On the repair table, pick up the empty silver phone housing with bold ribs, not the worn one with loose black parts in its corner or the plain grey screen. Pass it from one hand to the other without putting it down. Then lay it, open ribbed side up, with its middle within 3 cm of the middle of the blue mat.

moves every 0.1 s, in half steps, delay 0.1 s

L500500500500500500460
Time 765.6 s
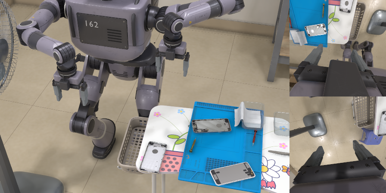C541 R429773561501600500596499472094e383733617 L523762586500600500404500527094e581710629

R504502501501502498500 L504508501500500500460
R511506502501506496500 L513518503500500500460
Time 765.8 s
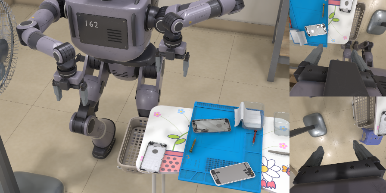C541 R429773562501600500596499472094e384733617 L523762586500600500404500527094e581710629

R524514502502512491500 L529538503
R537520503505518488500 L543560505
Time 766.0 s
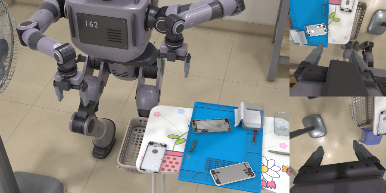C541 R430774562503600501595497470094e384734617 L525764587500600499404500527094e582712630

R537520503505518488500 L541562504
R527514502502512491500 L526548501500498500460
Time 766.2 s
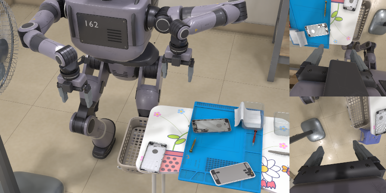C541 R434777562508600503593494463094e385735616 L529771587499600500404499527073e586721630

R516508500502510494500 L515532497498498499482
R516508500502508494500 L510530498500502497500e505518504
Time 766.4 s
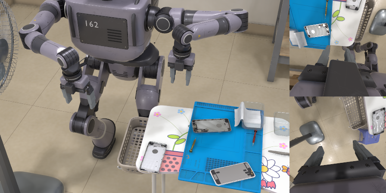C541 R437778562510599503591492459094e386737616 L531776587499600500404499527040e588731630

R517510501501508496500 L513532498501502498500e498428530
R514508502501508496500 L516528500500498500500e494414537
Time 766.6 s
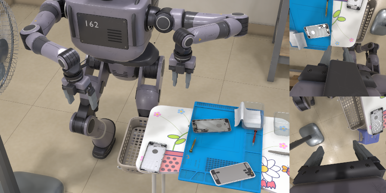C541 R439779562512599503589490456094e386737616 L532779587500600500404500528040e589736630

R521512500504512493500 L516542493e498482514
R534518497505518488500 L514570478
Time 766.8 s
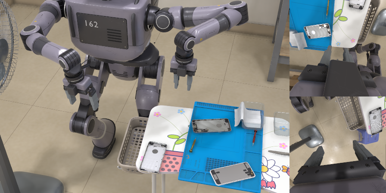C541 R440779562514599504588489453094e387738616 L534782587500600500404500527040e588725634

R539522497505522485500 L506582466
R538522498506522484500 L495578459
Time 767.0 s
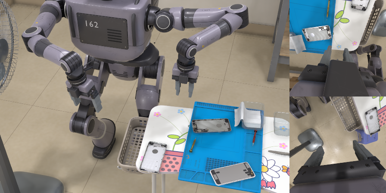C541 R444782562519598504583486447094e388740615 L536791584500600500404500527040e589729633

R537520497506522484500 L485572450500498500500e483666452
R536520494506524484500 L473568440
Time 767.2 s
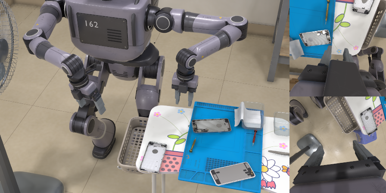C541 R448784562525597505578483440094e389742615 L535799579499600500404499527040e589740629

R536520491506526484500 L458560432
R533520489506526484500 L449554430498498499500
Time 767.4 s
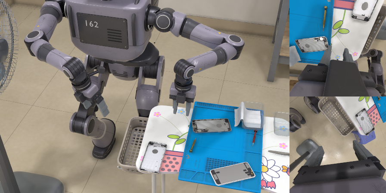C541 R452786561531595504571480432094e390744615 L531806573499600501404499526040e585758623

R532518488504524483500 L443548428
R529518488504524483500 L438540428e431542436
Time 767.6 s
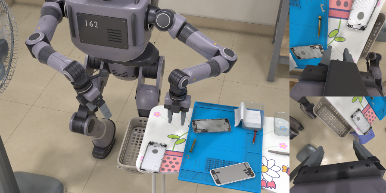C541 R455788560537593503563477426094e391746615 L525811566500600501403499526040e578770617

R527518487506524484500 L436534427e433524437
R523518485505524485500 L438528428
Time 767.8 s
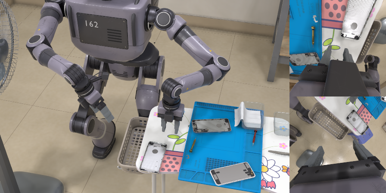C541 R458789559541591502557476421094e391749615 L520815560500600501403500526040e570775610

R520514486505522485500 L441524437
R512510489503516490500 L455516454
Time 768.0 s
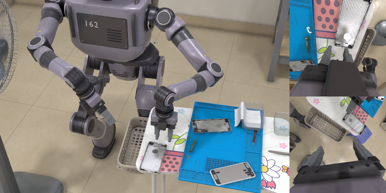C541 R461792557547588499546474415094e392751615 L512819551500600501403500526040e562777604

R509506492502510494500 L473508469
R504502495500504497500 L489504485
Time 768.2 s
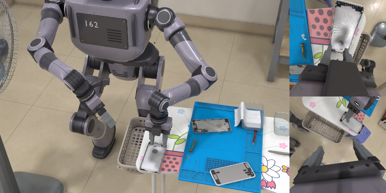C541 R462793556550587498541474412094e392753616 L508820547500600500403500526040e556779600

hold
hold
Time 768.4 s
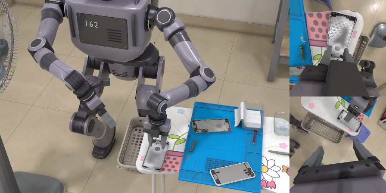C541 R462793555551586497540474412094e392753616 L507821546500600500403500526040e554779599

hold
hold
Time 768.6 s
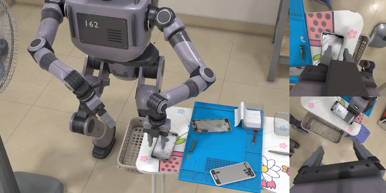C541 R462793555551586497540473412094e392753616 L507821546500600500403500526040e554779599

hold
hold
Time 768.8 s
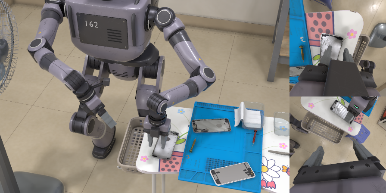C541 R462793555551586497540473412094e392753616 L507821546500600500403500526040e554779599

hold
L508502512
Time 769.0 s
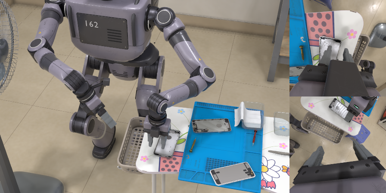C541 R462793555551586497540473412094e392753616 L507821546500600500403500526040e554779599

L518504528
L531506547502502501500
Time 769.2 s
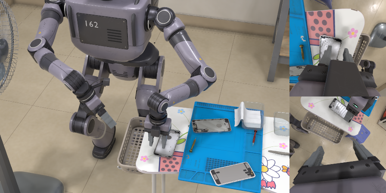C541 R462793555551586497540473412094e392753616 L508821548500600500403500526040e555779600

L537508558
L537510561500502500500
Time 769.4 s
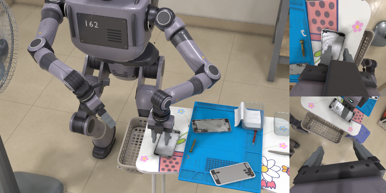C541 R462793555551586497540473412094e392753616 L512822553500600500404500527040e560779603

L534512555500502500500
L524516536
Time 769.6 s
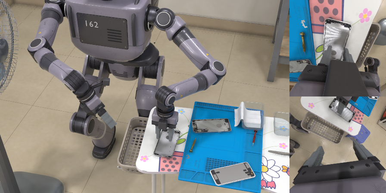C541 R462793555551586497540473412094e392753616 L515823559500600500404500527040e566778608

L511522518502502501508
L503520505
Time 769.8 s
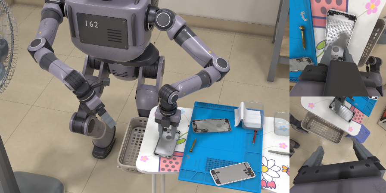C541 R462793555551586497540473412094e392753616 L518825563499600500404499528040e570777612

L502516501501500498500
L499508502501494498500
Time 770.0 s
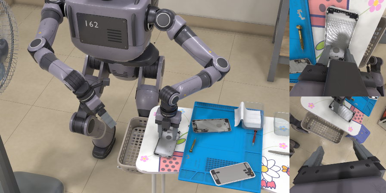C541 R462793555551586497540473412094e392753616 L518827563499600500404499528048e571777613

L496506505500488500500
L494506508500478500500
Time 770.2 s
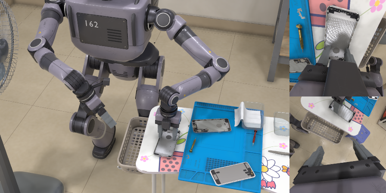C541 R462793555551586497540473412094e392753616 L518827563499600500403499526048e570778613

L491506511501470498500
L488506514501464498500
